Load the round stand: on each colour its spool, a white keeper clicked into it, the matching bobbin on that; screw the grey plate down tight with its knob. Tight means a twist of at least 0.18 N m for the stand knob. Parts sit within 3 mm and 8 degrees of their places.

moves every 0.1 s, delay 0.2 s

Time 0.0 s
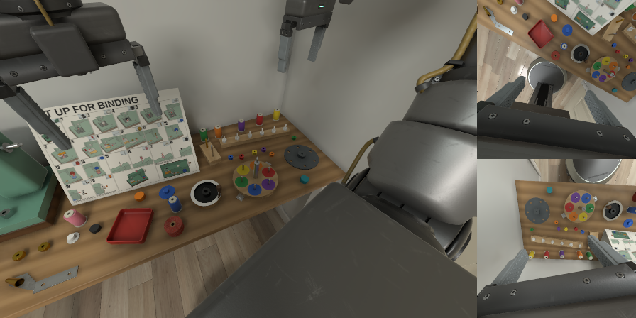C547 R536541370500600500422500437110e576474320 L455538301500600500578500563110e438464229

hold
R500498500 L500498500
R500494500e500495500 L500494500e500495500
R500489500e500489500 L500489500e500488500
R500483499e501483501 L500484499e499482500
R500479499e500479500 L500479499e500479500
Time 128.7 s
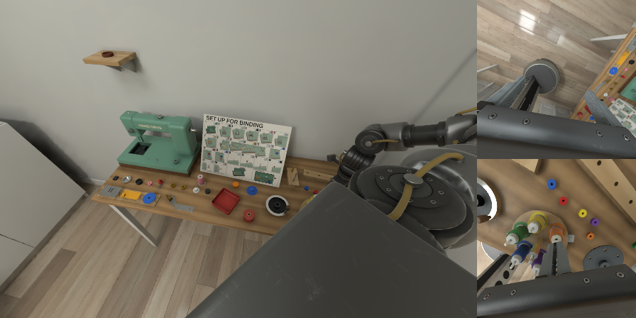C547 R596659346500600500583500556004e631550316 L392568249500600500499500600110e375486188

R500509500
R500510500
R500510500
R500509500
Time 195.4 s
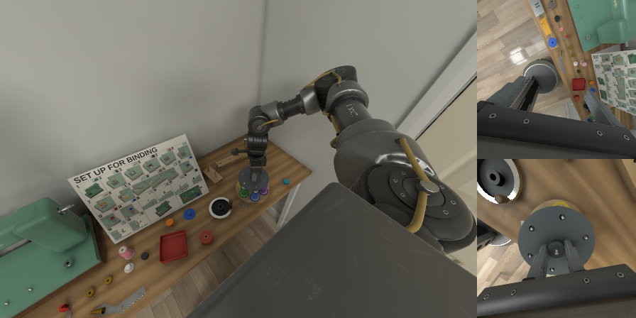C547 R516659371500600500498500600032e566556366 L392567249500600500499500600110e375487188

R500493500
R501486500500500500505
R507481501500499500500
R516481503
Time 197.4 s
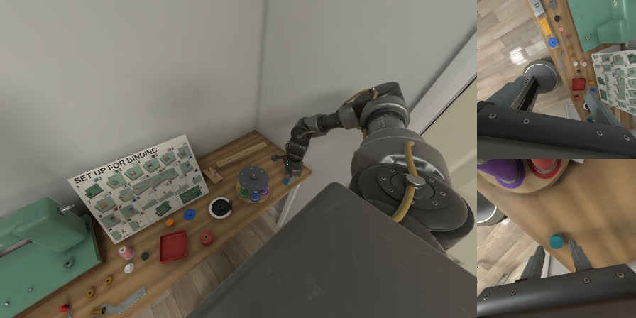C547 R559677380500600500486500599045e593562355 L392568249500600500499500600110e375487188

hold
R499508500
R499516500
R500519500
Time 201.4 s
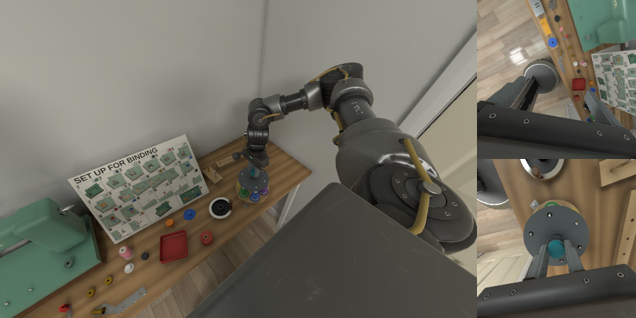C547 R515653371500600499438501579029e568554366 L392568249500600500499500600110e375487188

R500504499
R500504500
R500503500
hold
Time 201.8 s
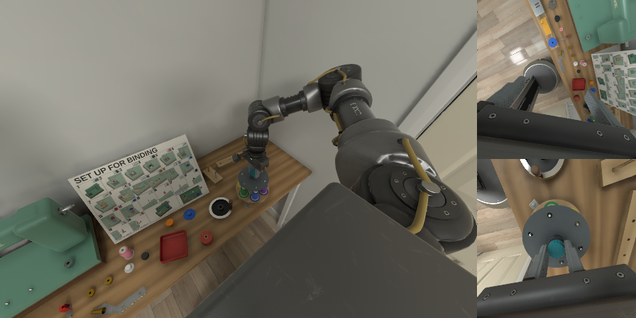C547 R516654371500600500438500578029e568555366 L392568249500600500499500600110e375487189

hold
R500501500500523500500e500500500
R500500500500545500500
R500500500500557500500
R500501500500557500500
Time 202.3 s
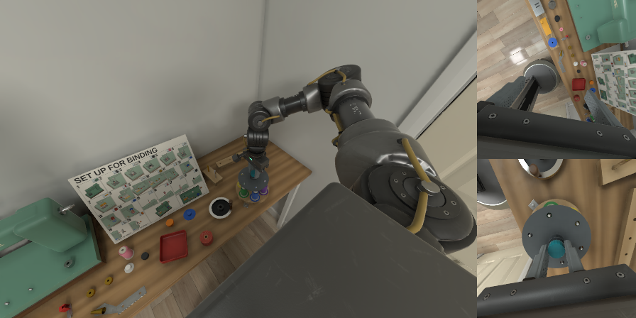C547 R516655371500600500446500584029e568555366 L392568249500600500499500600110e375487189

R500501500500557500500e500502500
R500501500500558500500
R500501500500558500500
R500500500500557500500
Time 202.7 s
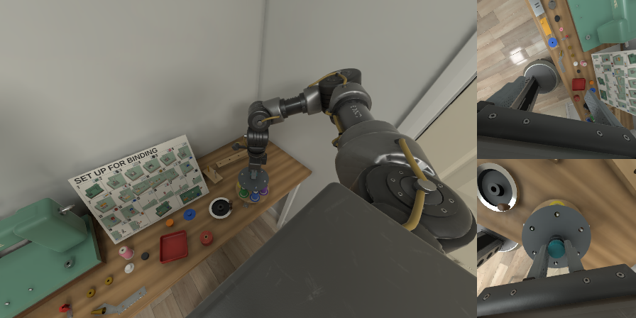C547 R516655371500600500523500597029e568557366 L392568249500600500499500600110e375487189

R500500500500557500500
R500501500500558500500
R499501500500558500500e499503500
R499501500500557500500
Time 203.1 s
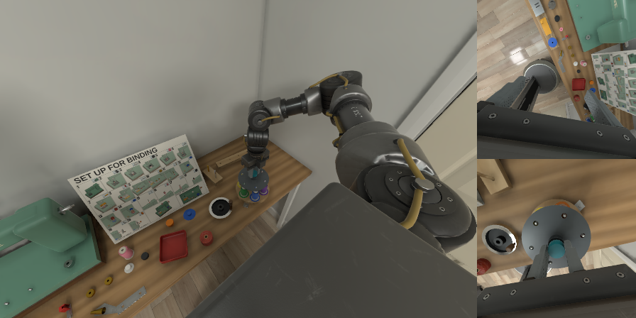C547 R516655371500600500586500551029e569558365 L392568249500600500499500600110e375487188

R499501500500557500500
R499501500500557500500
R499501500500558500500
R499501500500558500500e499502500
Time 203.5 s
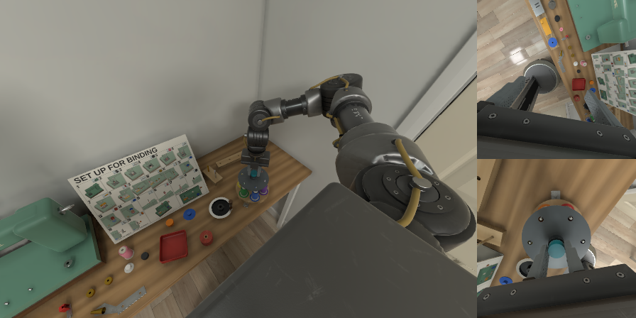C547 R516655371500600500596500473029e570560365 L392567249500600500499500600110e375487188

R499501500500558500500
R499501500500558500500
R499501500500557500500
R499501500500557500500
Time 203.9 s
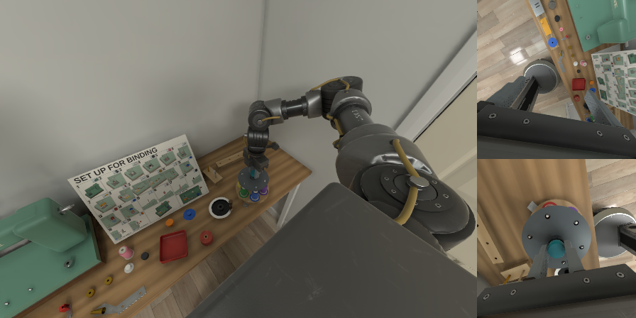C547 R516655371500600500556500417029e570561365 L392567249500600500499500600110e375487189

R499501500500558500500
R499501500499557500500e499502500
R499501500499557500500e499495501
R499500500500554500500
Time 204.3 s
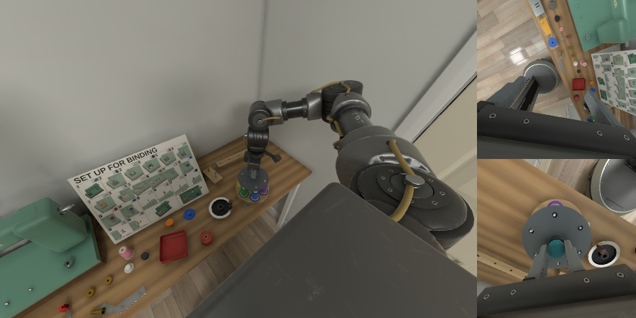C547 R516655371500600500469500405029e571564364 L392567249500600500499500600110e375487188

R499500500500536500500
hold
hold
hold
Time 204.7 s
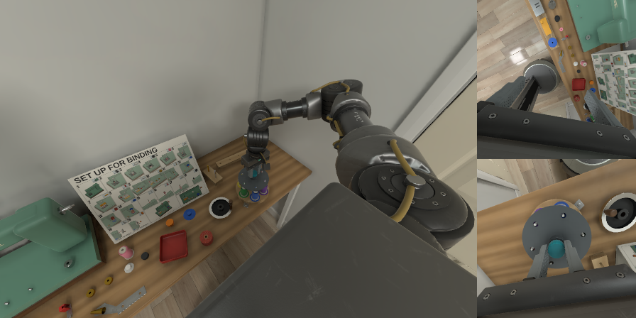C547 R516655371500600500415500447029e571563364 L392567249500600500499500600110e375487188

R499500500500500500510
R499500500500500500509
hold
hold
R500500500500488500500
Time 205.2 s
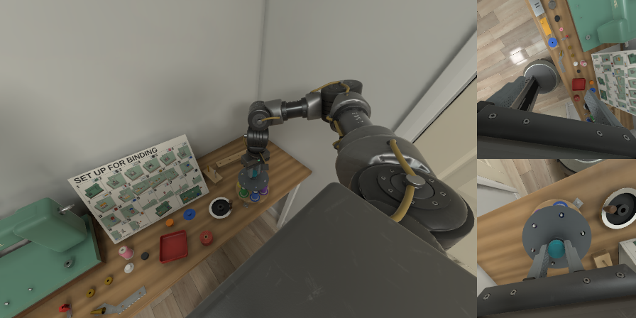C547 R516655371500600500414500449034e571563364 L392567249500600500499500600110e375487188

R500500500500468500500e499495501
R500500500499451500500
R500500500499445500500
R500500500500444500500
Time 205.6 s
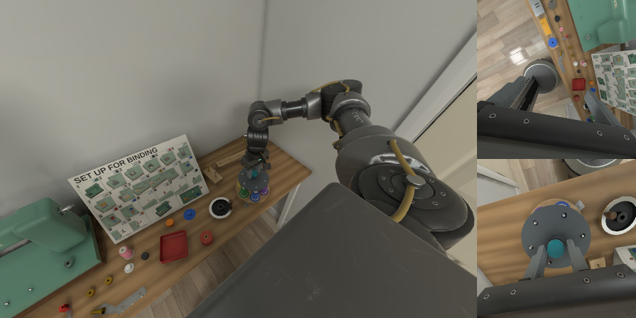C547 R515655371500600500425500434038e571563364 L392567249500600500499500600110e375487188

R500500499500444500500e499493501
R501500499500444500500
R500499500500444500500
R500500500500445500500
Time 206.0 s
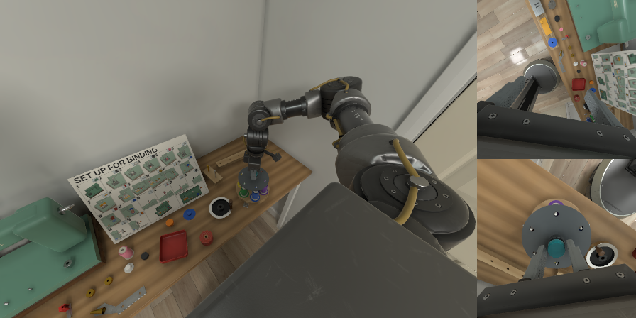C547 R516655371500600500493500400038e570561365 L392567249500600500499500600110e375487188

R500500500500445500500
R500500500500445500500e498494501
R500500500500445500500
R500500500500445500500
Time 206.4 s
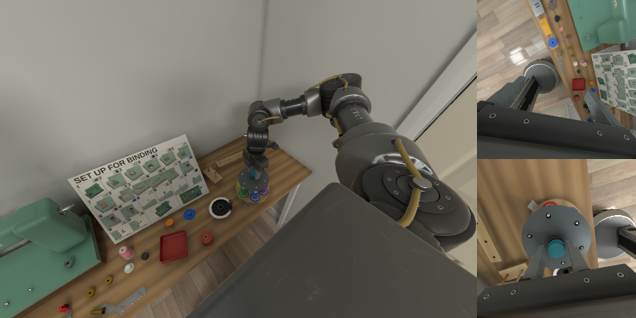C547 R516655371500600500566500425038e569559365 L392568249500600500499500600110e375487188

R500500500500446500500
R500499500500445501500
R500500500500444500500e498492501
R501500500500444500500
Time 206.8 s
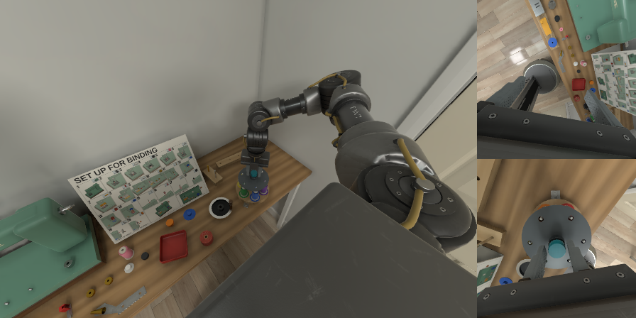C547 R516655371501600500600499492038e569558365 L392568249500600500499500600110e375487188

R500500500500445500500
R500500500500445500500
R500500500500445500500
R500499500500445500500e497493501
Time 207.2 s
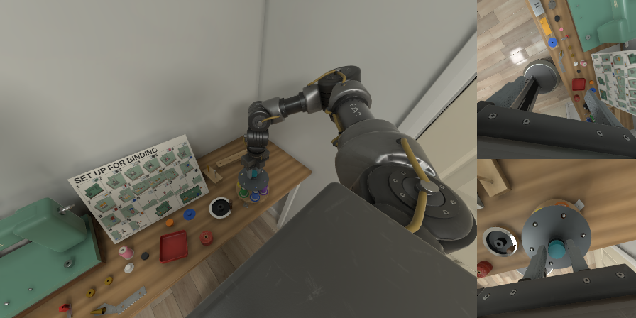C547 R516655371500600500576500565038e568555366 L392568249500600500499500600110e375487188

R500499500500444500500
R500500499500444500500
R500500499500445500500
R500500500500445500500
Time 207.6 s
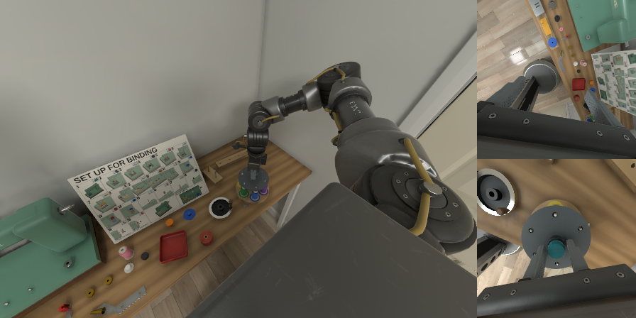C547 R516655371500600500509500600038e567553366 L392567249500600500499500600110e375487188

R500500500500444500500e496493501
R500500500500456500500
R499499500500477500500
R500500500
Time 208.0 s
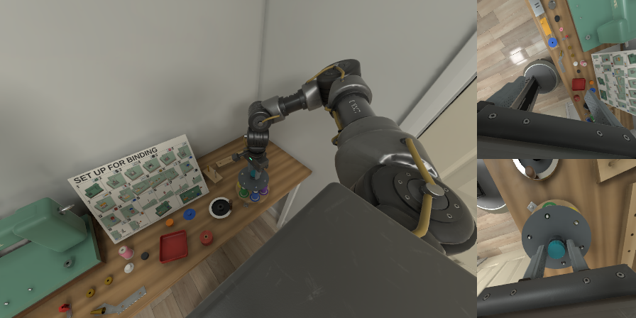C547 R516655371500600500444500583038e566552366 L392567249500600500499500600110e375486188

hold
R501500500500501500479
hold
hold
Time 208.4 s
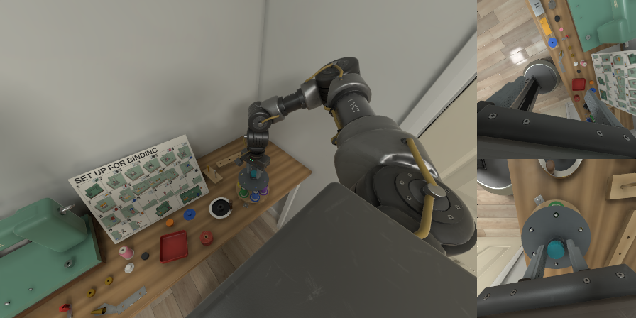C547 R515655371500600500422500562038e566551366 L392568249500600500499500600110e375487189

R500500500500500500500
R500500500500511500500
R500500500500532500500
R500500500500549500500
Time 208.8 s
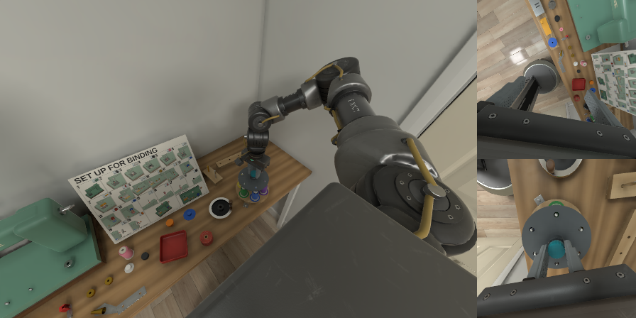C547 R516655371500600500422500563029e566551366 L392568249500600500499500600110e375487189

R500500500500556500500
R500500500500555500500e501503500
R500500500500555500500
R500500500500556500500
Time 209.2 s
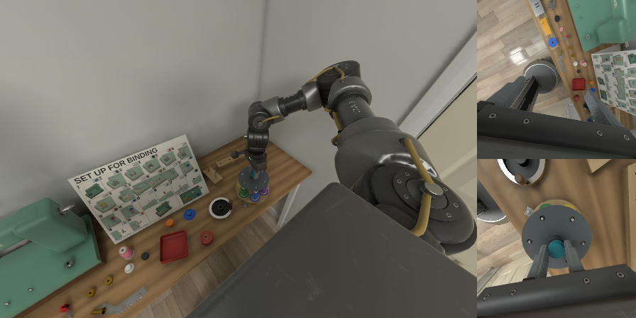C547 R516655371500600500470500595029e567553366 L392568249500600500499500600110e375487188

R500500500500556500500
R500500500500556500500
R500500500500556500500e500502500
R500500500500556500500
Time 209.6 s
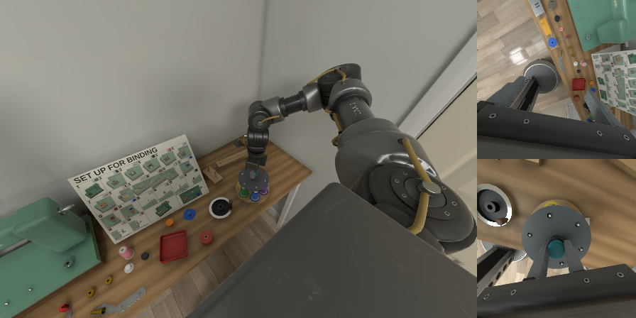C547 R516655371500600500545500589029e568555366 L392567249500600500499500600110e375487188

R500500500500556500500
R499500499500556500500
R499500499500556500500
R499500499500556500500
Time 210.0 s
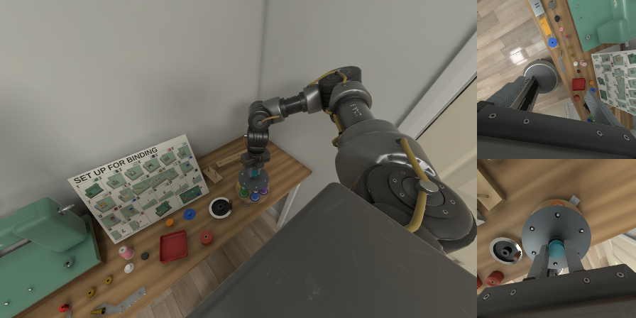C547 R516655371500600500595500531029e568556366 L392567249500600500499500600110e375487188

R499500499500556500500e500502500
R499500499500556500500
R499500499500555500500
R499500500500556500500
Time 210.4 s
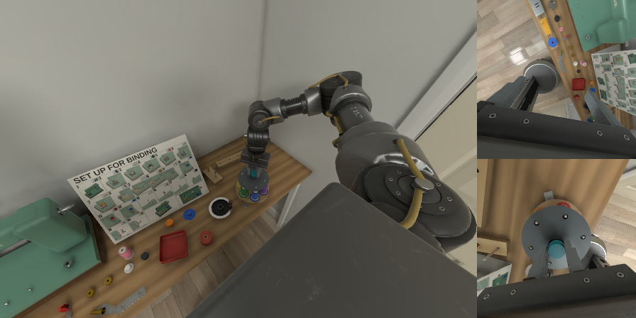C547 R516655371500600500589500454029e569558365 L392567249500600500499500600110e375487188

R499500500500556500500
R499500500500556500500
R499500500500556500500e499501500
R499500500500556500500
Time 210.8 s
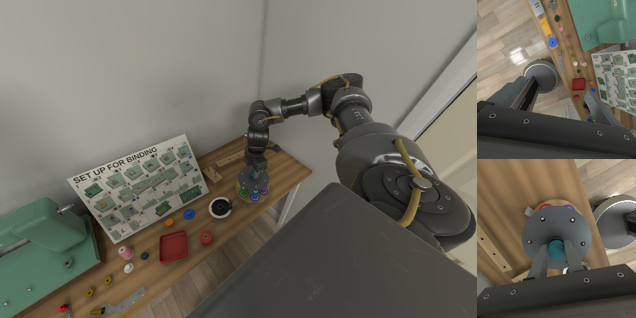C547 R516654371500600500531500405029e570560365 L392567249500600500499500600110e375486188

R499500500500556500500
R499500500500556500500
R499500500500556500500
R499500500500544500500
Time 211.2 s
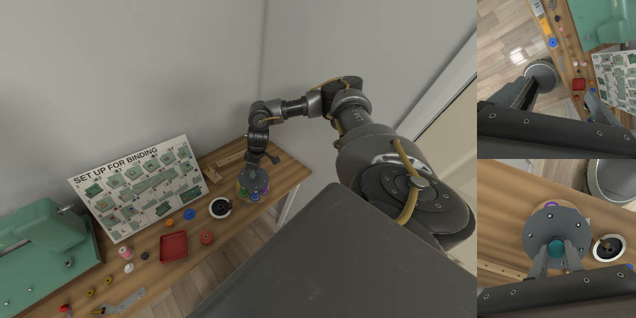C547 R516655371500600500455500411029e570561365 L392567249500600500499500600110e375487188

R499500500500524500500
hold
hold
hold
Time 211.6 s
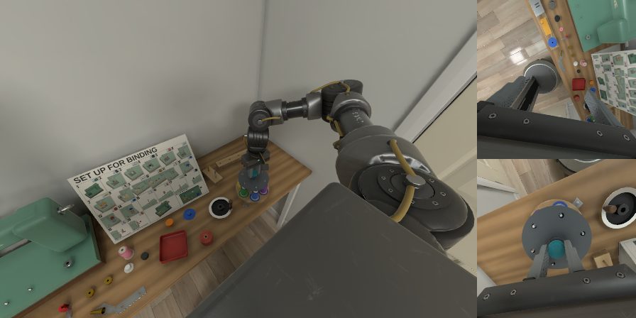C547 R516655371500600500413500451029e571563364 L392567249500600500499500600110e375487188

R499500500500499500510
R499500500500499500509
hold
hold
R500500500500488500500
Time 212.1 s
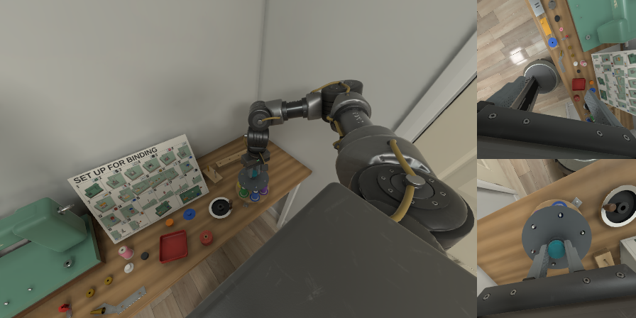C547 R516655371500600500412500452036e571563364 L392567249500600500499500600110e375487188

R500500500500467500500e498494501
R500500500500451500500
R501500500500445500500
R500500500500444500500
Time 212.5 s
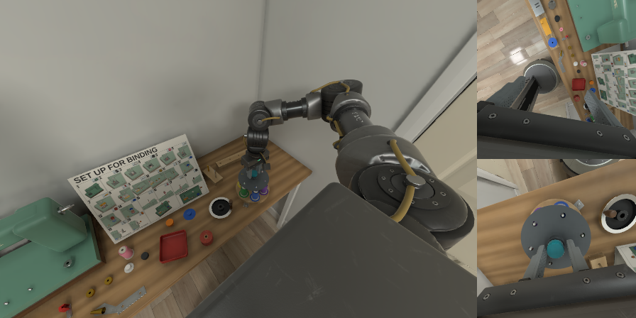C547 R515655371500600500423500436038e571563364 L392567249500600500499500600110e375487188

R500499500500444500500
R500499500500444500500e498495501
R501500499500445500500
R500500500500444500500
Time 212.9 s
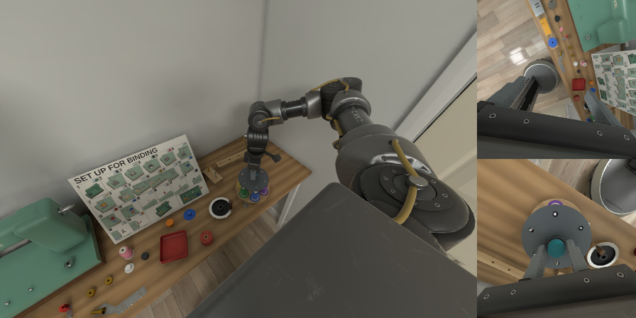C547 R515655371500600500491500400038e570562365 L392568249500600500499500600110e375487188

R500500500500444500500e498495501
R499500500500444500500
R500500499500444500500
R500500500500444500500
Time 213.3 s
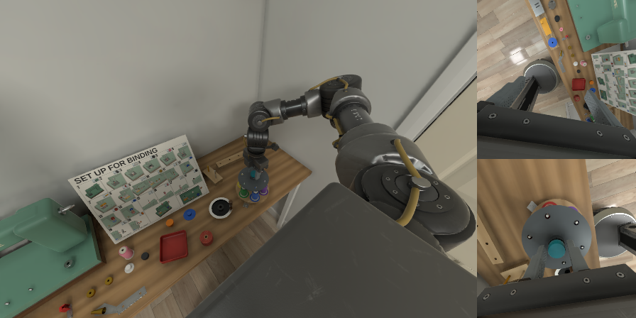C547 R516655371500600500563500423038e570560365 L392568249500600500499500600110e375487189

R500500500500444500500e499492501
R500500500500444500500
R500499500500444500500
R500499500500444500500
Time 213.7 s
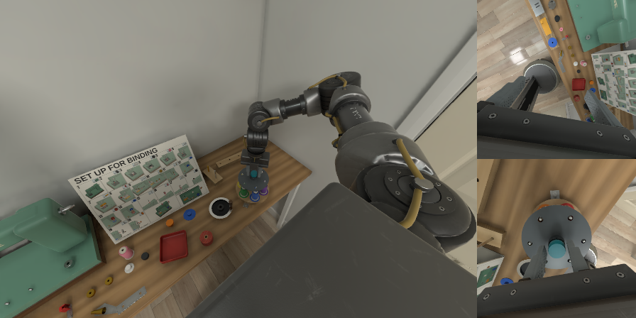C547 R516655371500600500600500490038e569558365 L392568249500600500499500600110e375487188

R500499500500444501500
R501500500500444500500e497494501
R501501500500444500500
R499500500500444500500
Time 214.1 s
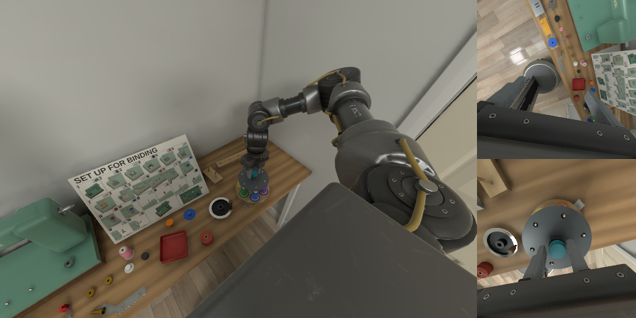C547 R515655371500600500577500564038e568556366 L392568249500600500499500600110e375487188

R500500500500444500500
R500500500500445500500e497495501
R500500500500445500500
R500499500500445500500
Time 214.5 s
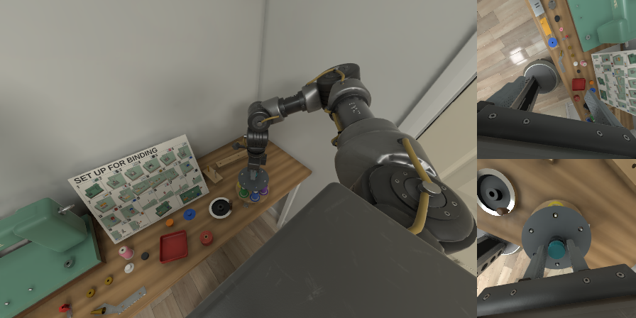C547 R516655371500600500509500600038e567554366 L392568249500600500499500600110e375487188

R500499499500444500500e497493501
R500500500500456500500
R500500500500477500500
hold
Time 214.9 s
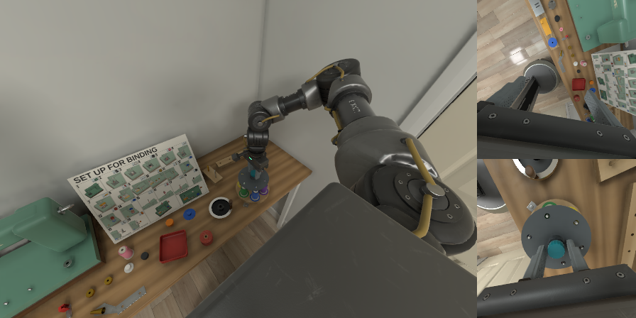C547 R516655371500600500436500577038e566551366 L392567249500600500499500600110e375487188

hold
R500500500500501500479
hold
hold
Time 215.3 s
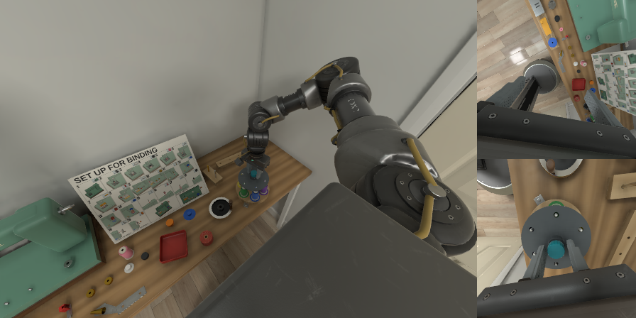C547 R516655371500600501422500562038e566551366 L392568249500600500499500600110e375487188

hold
hold
hold
R500500500500511500500
R500500500500532500500
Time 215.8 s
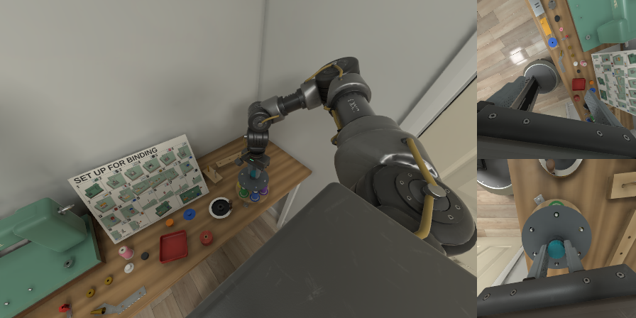C547 R516655371500600500422500563029e565551366 L392567249500600500499500600110e375487188

R500500500500549500500
R500500500500555500500
R500500500500556500500e502503499 Le500500501
R500500500500556500500
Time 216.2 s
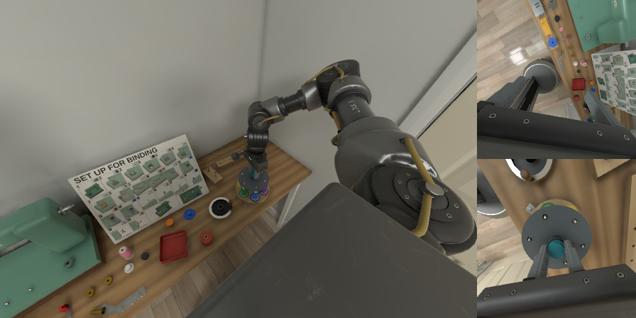C547 R516655371500600500460500592029e566552366 L392567249500600500499500600110e375487188

R499500500500556500500
R499500500500555500500
R499500500500555500500
R500500500500556500500e503504499
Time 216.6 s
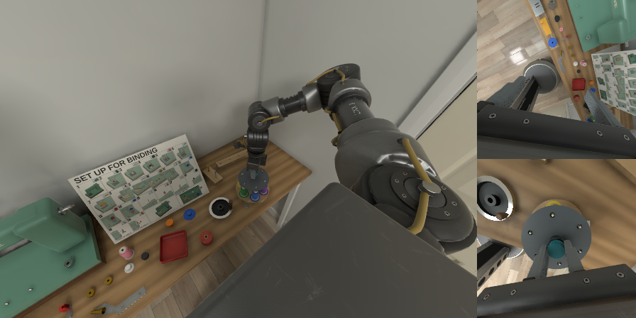C547 R516655371500600500537500593029e567554366 L392568249500600500499500600110e375487188

R500500500500556500500
R500500500500556500500
R499500500500556500500e500503500
R499500500500555500500
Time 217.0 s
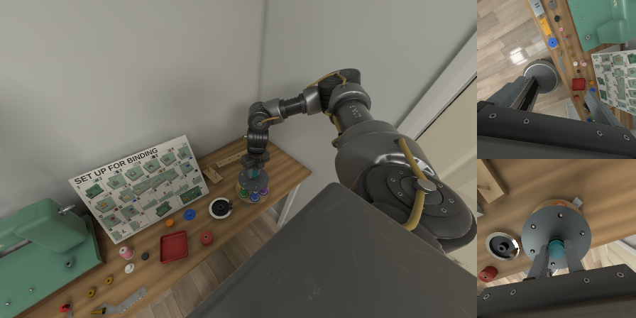C547 R516656371500600500592500540029e568557366 L392568249500600500499500600110e375487189

R499500500500555500500
R499500500500556500500
R499500500500556500500
R499500500500555500500e499502500
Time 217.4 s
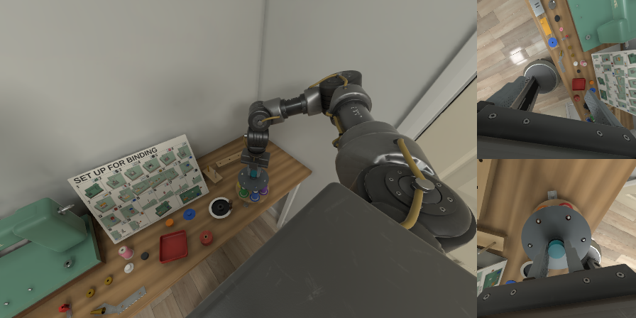C547 R516655371500600500593500464029e569558365 L392567249500600500499500600110e375487188

R499500500500556500500
R499500500500556500500
R499500500500556500500
R499500500500556500500
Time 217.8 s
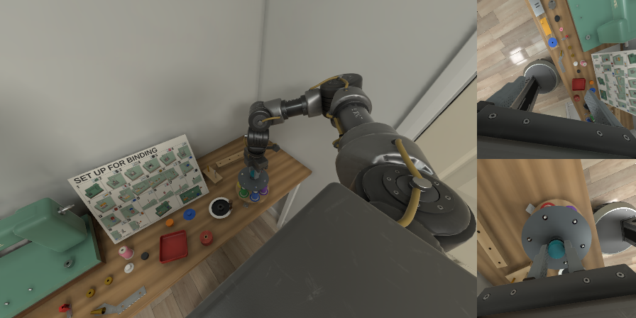C547 R516655371500600500540500408029e570560365 L392567249500600500499500600110e375487188

R499500500500556500500e499502500
R499500500499556500500
R499500500499555500500
R499500500500556500500
